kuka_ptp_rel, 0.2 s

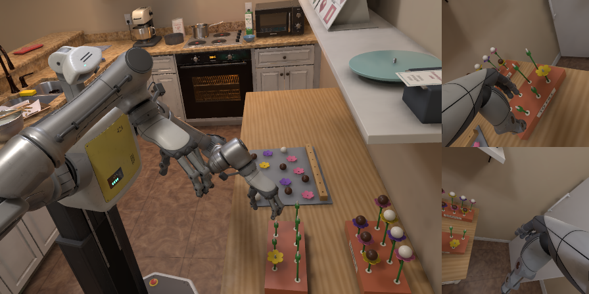R joints 111 76 -64 120 -88 103 -95, 464 -199 1348, 0 0 -100, 95 -32 0, 104, tips 9 -10 133, 25 112 135, 7 113 135, -11 113 131. L joints 31 32 -42 128 22 -93 46, 565 110 977, 1 0 -100, -96 30 -1, 58, tips 13 -14 134, 26 -88 136, 7 -88 135, -11 -44 71. Torso joints 799. Base. Camera 754 -713 1776, -31 79 -53, 95 30 -11

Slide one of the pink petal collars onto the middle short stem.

L: PTP_REL {A1 -4.60, A2 4.85, A3 3.74, A4 4.44, A5 1.10, A6 0.60, A7 -0.71}
